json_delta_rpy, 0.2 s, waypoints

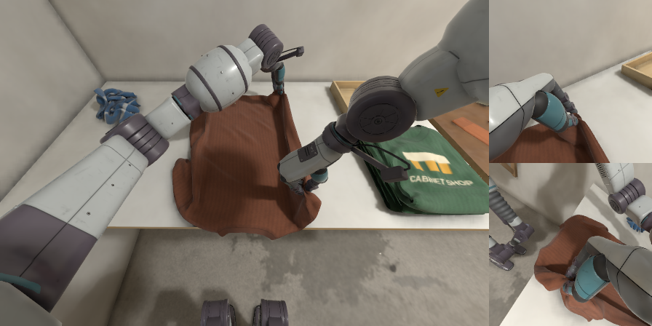R 437 -150 81, 1 -24 -97, 3 97 -24, 0, tips 22 37 152, 29 57 153, 5 55 152. L 909 -150 85, 3 -28 -96, -100 8 -5, 0, tips 23 -44 154, 31 -64 155, 5 -62 154. Base. Head 0 55. Camera 231 0 493, 57 0 -82, 0 -100 0

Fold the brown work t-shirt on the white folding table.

{"right": {"position": {"x": 0.0, "y": 2.0, "z": -10.0}, "rotation": {"roll": 0.6, "pitch": 0.0, "yaw": -0.1}, "thumb": {"thumb_x": 3.1, "thumb_y": 31.5, "thumb_z": -11.6}, "index": {"index_x": -1.1, "index_y": -19.6, "index_z": -10.0}, "middle": {"middle_x": 1.8, "middle_y": -5.2, "middle_z": -3.6}}, "left": {"position": {"x": 0.0, "y": 4.0, "z": -8.0}, "rotation": {"roll": -4.6, "pitch": 0.0, "yaw": 0.0}, "thumb": {"thumb_x": 3.2, "thumb_y": -37.9, "thumb_z": -16.8}, "index": {"index_x": -3.6, "index_y": 27.1, "index_z": -12.8}, "middle": {"middle_x": 1.7, "middle_y": 10.2, "middle_z": -5.7}}, "base": {"forward": -1.0, "left": 0.0, "turn_left": 0.0}}
